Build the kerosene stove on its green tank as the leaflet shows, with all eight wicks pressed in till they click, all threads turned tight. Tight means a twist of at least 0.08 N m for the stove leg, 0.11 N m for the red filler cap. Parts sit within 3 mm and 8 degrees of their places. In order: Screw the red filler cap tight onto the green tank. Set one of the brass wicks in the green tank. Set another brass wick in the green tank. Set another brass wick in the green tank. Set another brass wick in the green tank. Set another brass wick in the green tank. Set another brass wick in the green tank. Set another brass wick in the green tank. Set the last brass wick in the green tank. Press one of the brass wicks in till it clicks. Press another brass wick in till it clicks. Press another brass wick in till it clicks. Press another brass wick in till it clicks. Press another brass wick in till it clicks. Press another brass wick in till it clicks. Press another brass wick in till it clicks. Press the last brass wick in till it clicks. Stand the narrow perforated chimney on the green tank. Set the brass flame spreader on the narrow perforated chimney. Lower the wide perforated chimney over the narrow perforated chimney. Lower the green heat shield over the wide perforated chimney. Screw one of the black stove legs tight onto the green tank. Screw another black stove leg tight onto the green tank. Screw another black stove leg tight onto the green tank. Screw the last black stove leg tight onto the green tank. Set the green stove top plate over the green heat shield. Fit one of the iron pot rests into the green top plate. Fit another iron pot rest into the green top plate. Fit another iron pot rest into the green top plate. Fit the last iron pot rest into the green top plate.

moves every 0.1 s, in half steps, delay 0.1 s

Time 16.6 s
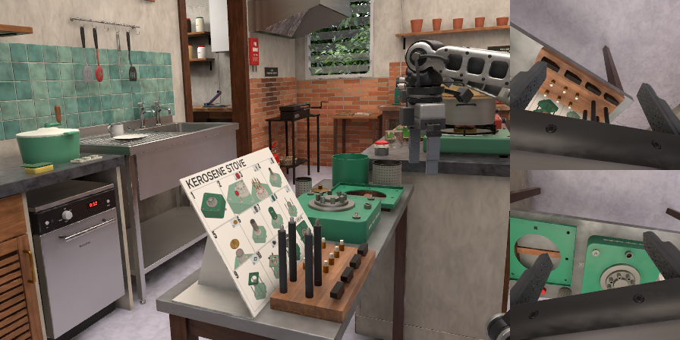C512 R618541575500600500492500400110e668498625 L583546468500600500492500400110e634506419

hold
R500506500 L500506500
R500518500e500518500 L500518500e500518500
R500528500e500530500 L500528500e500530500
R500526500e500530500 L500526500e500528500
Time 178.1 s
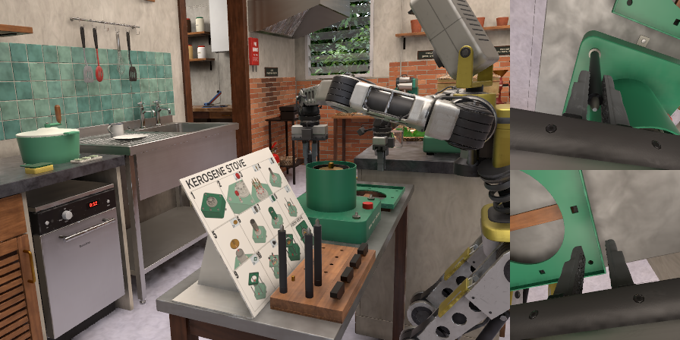C512 R616586658500600500545500589026e687524669 L543569606500600500593500464015e557510535

L500500500500610500500
L500500500500610500500
L500500500500610500500e498506495
L500500500500610500500
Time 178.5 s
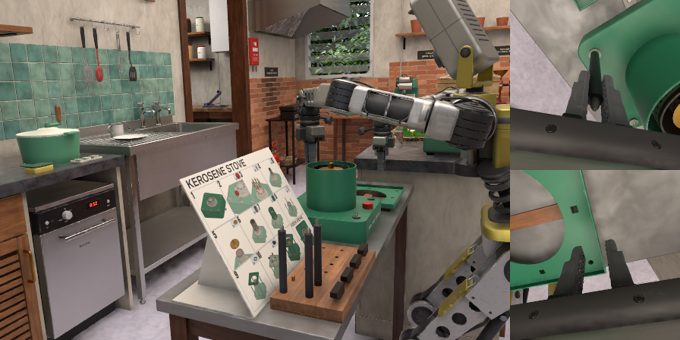C512 R616586658500600500545500589026e687524669 L543569606500600500537500407015e556512535

L500500500500610500500
L500500500500610500500e498506499
L500500500500610500500
L500500500500610500500
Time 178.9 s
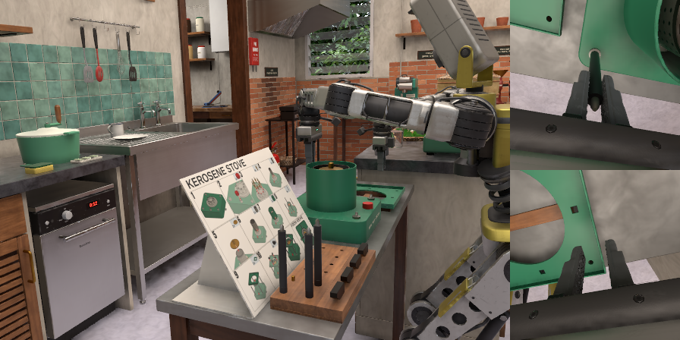C512 R616586658500600500545500589026e687524669 L543569605500600500446500416015e556514534

L500500500500610500500e498506499
L499500502500608500500
L499500502500608500500
L500500500500610500500e499504497
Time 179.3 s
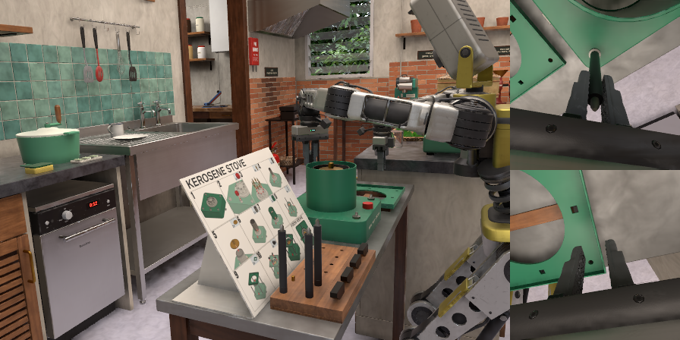C512 R616586658500600500545500589026e687524669 L543569605500600500404500473015e555515534

L500500500500610500500
L502500501500610500500
L502500501500610500500e499502502
L502500501500610500500
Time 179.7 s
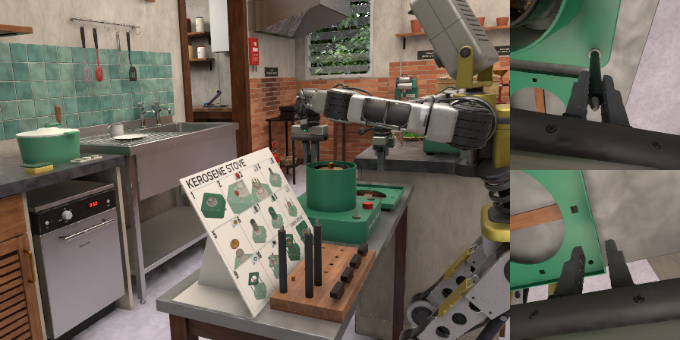C512 R616586658500600500545500589026e687524669 L543569605500600500421500561015e555517534

L502500501500610500500
L502500501500610500500e499506502
L502500501500610500500
L502500501500610500500e500502500
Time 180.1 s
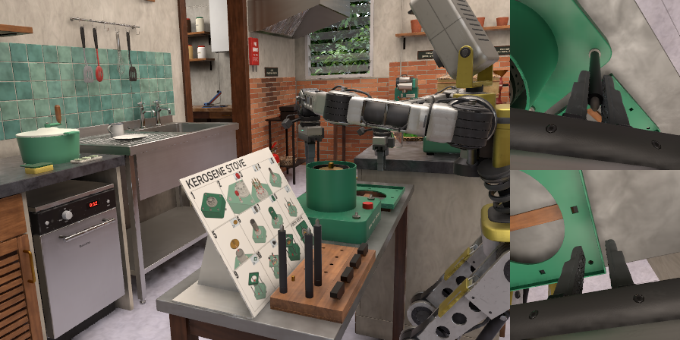C512 R616586658500600500545500589026e687524669 L542569605500600500493500600015e555518534

L502500501500610500500
L502500501500610500500
L500500500500610500500e500502500
L500500500500602500500
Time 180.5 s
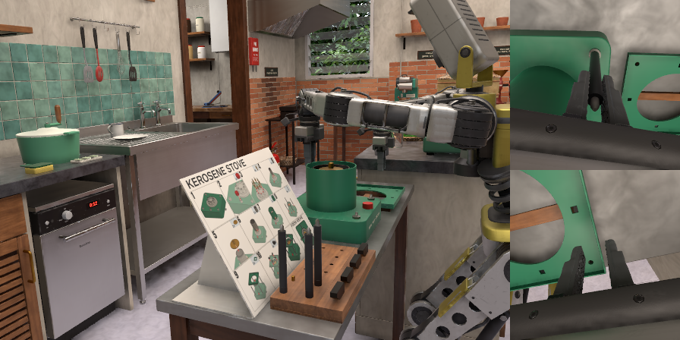C512 R616586658500600500545500589026e687524669 L543569606500600500569500572015e554519534

L500500500500564500500
hold
hold
hold
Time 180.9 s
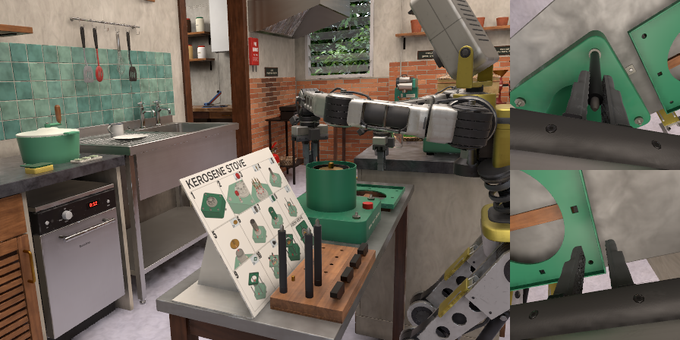C512 R616586658500600500545500589026e687524669 L543569606500600500595500531015e555519535

L500500500500454500510
L500500500500408500509e501494498
L501500498500392500500
L500500500500390500500
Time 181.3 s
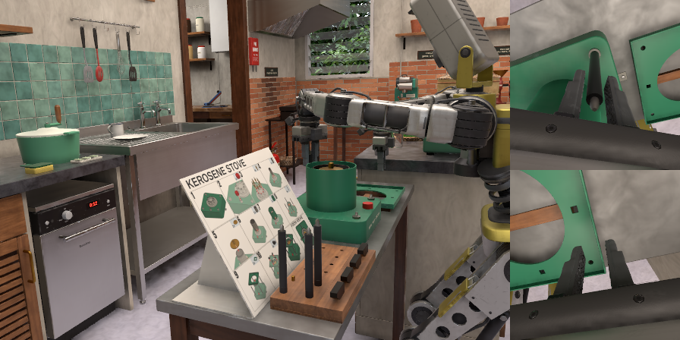C512 R616586658500600500545500589026e687524669 L543569606500600500579500561024e555519535

L500500500500390500500e501492503
L500500500500390500500
L500500500500390500500
L500500500500390500500
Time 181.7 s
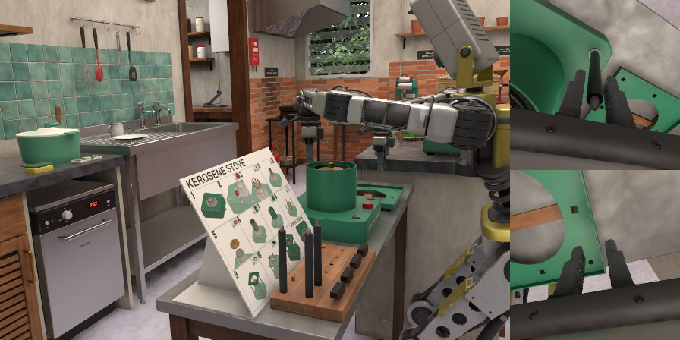C512 R616586658500600500545500589026e687524669 L543569605500600500508500600024e555518534

L500500500500390500500e502490501
L500500500500390500500
L500498500500390500500
L500500500500390500500
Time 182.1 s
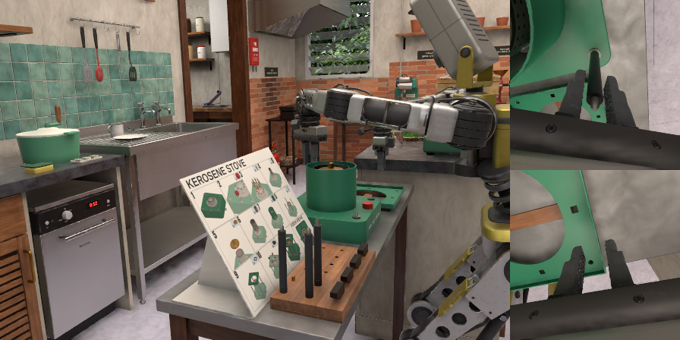C512 R616586658500600500545500589026e687524669 L543569606500600500431500572024e555517534

L500500500500390500500e502492501
L500500500500392500500
L500500500500392500500
L500500500501390498500e502492501
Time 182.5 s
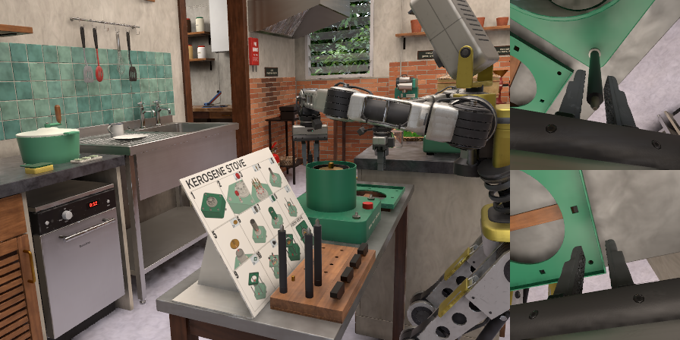C512 R616586658500600500545500589026e687524669 L543569605500600500400500498024e555516534

L500500500501390498500
L500500500500390500500
L500500500500390500500e502490501
L500500500500390500500
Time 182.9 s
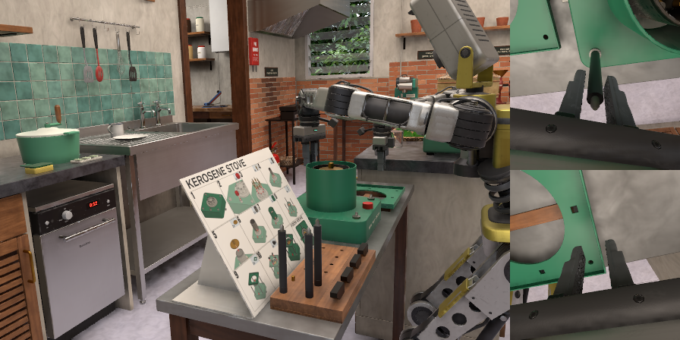C512 R616586658500600500545500589026e687524669 L543569606500600500435500424024e555515535

L500500500500390500500
L500500500500390500500e503490503
L500500500500390500500
L500500500500392500500
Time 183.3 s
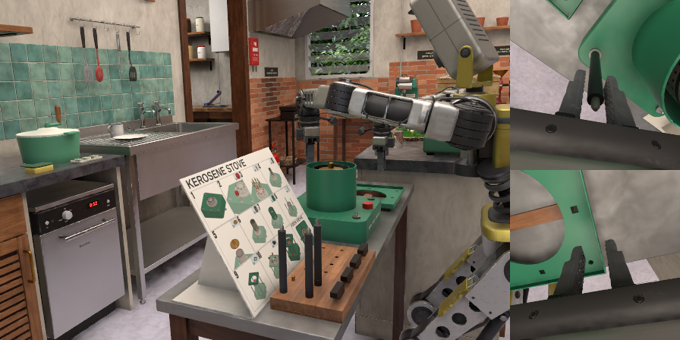C512 R616586658500600500545500589026e687524669 L543569606500600500513500401024e556512535

L500500500500392500500e503492499
L500500500500390500500
L500498500500390500500e505486504
L501500498500406500476
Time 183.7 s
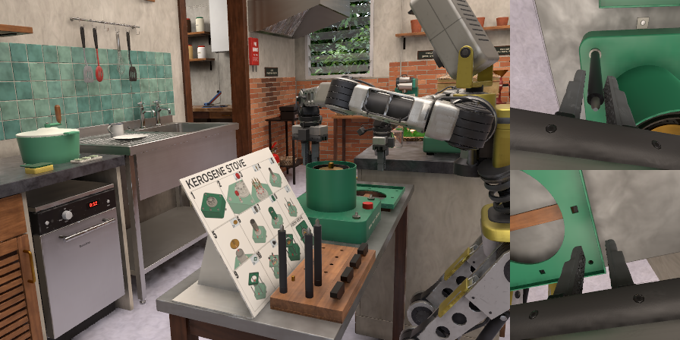C512 R616586658500600500545500589026e687524669 L543569606500600500582500443024e557511535

L500500500500482500500
L500500500500566500500
L500500500500604500500e498506499
L500500500500610500500
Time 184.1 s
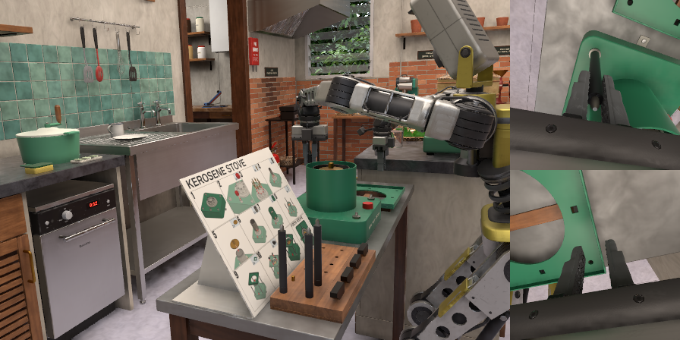C512 R616586658500600500545500589026e687524669 L543569605500600500590500455015e557510535

L500500500500610500500
L500500500500610500500
L500500500500608500500e498506499
L500500500500608500500
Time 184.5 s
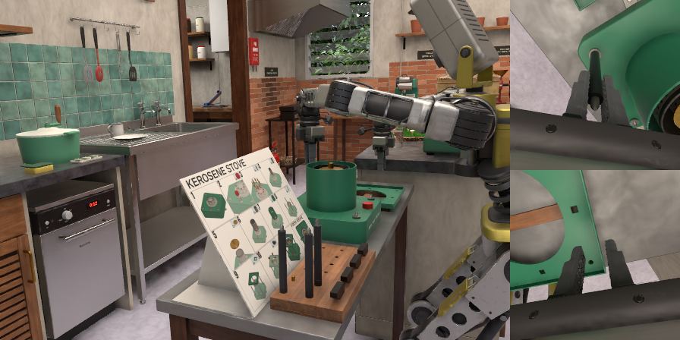C512 R616586658500600500545500589026e687524669 L543569605500600500527500404015e556513535

L500500500500610500500
L500500500500610500500e498506499
L500500500500610500500
L500500500500610500500
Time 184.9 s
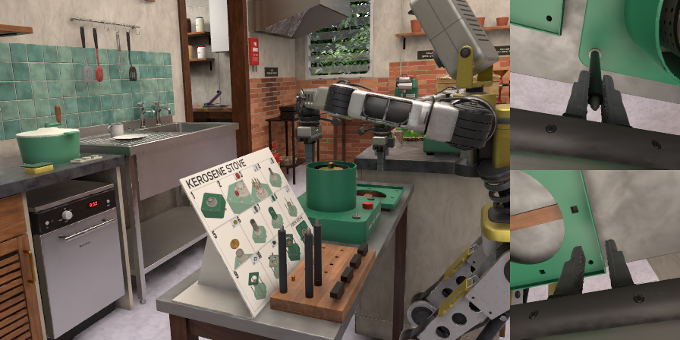C512 R616586658500600500545500589026e687524669 L543569605500600500447500415015e555514534

L500500500500610500500e499504497
L500500500500610500500
L500500500500610500500
L500500500500610500500e499504502
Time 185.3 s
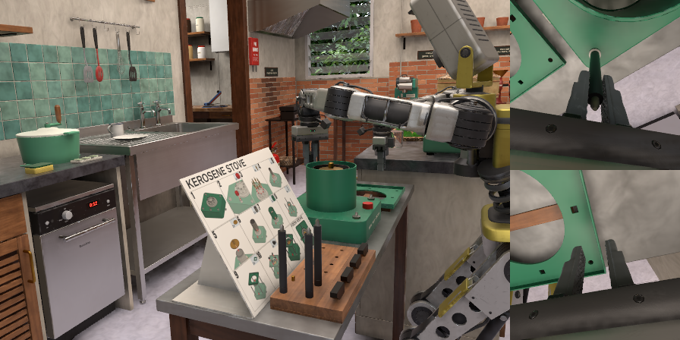C512 R616586658500600500545500589026e687524669 L543569605500600500401500483015e555515534

L500500500500610500500
L500500500500610500500
L500500500500608500500e499502502
L500500500500608500500
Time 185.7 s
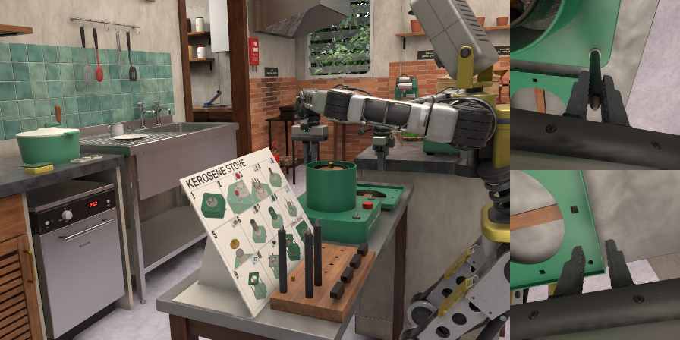C512 R616586658500600500545500589026e687524669 L543569605500600500421500562015e555517534

L500500500500610500500
L500500500500610500500
L500500500500610500500e500500500
L500500500500610500500
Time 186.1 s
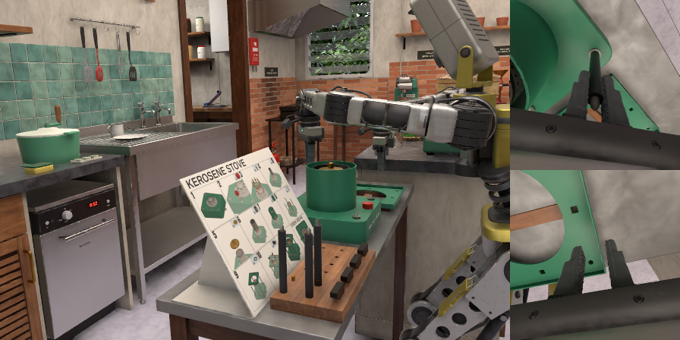C512 R616586658500600500545500589026e687524669 L543569605500600500482500598015e555518534

L500500500500610500500
L500500500500610500500
L502500501500612500500e501500498
L500500500500604500500
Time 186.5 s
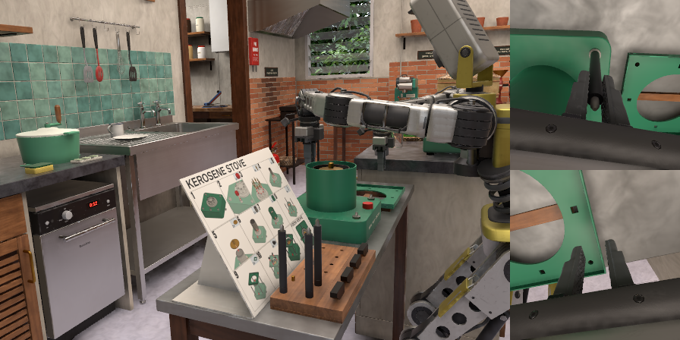C512 R616586658500600500545500589026e687524669 L542569605500600500560500580016e554519535

L499500502500564500500
L500500500500524500500
hold
hold
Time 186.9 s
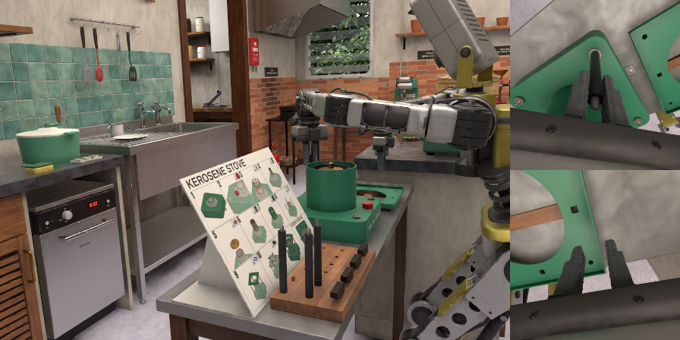C512 R616586658500600500545500589026e687524669 L543569605500600500595500532015e555519535

L500500500500502500510
L500500500500502500509
hold
hold
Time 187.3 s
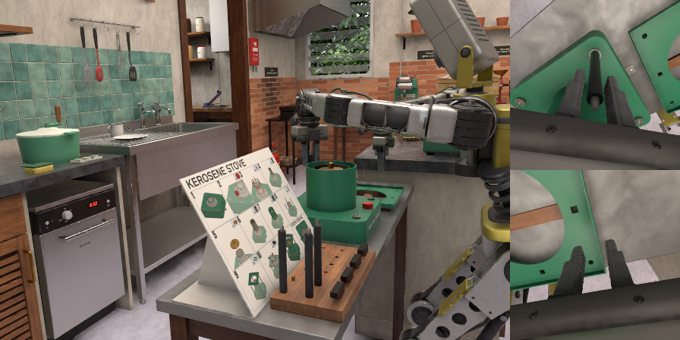C512 R616586658500600500545500589026e687524669 L543569605500600500595500531024e555519535

L500496500
L500476500
L500454500
L500440500
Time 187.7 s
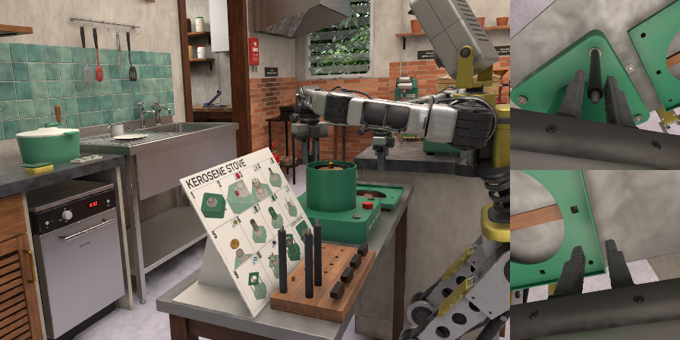C512 R616586658500600500545500589026e687524669 L543566605500600500595500531024e555518535

L499438496500498500500
L497454471500486500500e492470476
L494474445500472500508e475480440
L493488425500466500500e466490422
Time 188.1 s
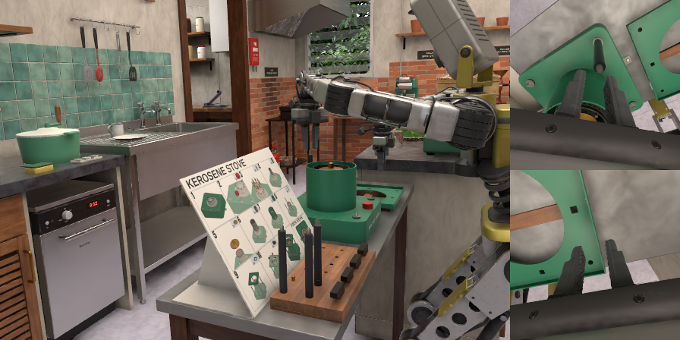C512 R616586658500600500545500589026e687524669 L542555603500600500594500535024e555512533

L493498419500464500500e468496416
L492502416500462500500
L492504416499462497500
L492504416499462497500
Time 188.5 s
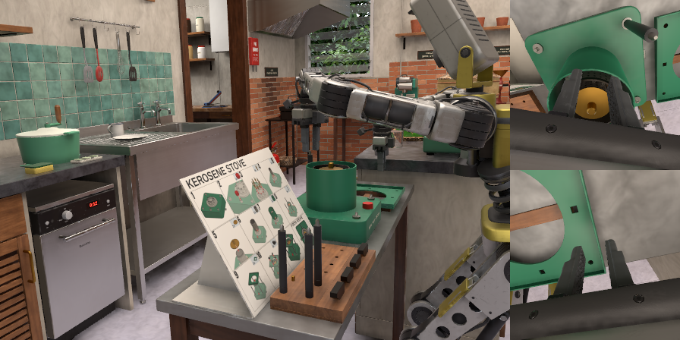C512 R616586658500600500545500589026e687524669 L540554583499600500578500562032e548511515

L492506416500462500500
L492506416500462500500e497498418
L492506416498462499500
L494506417498462499500
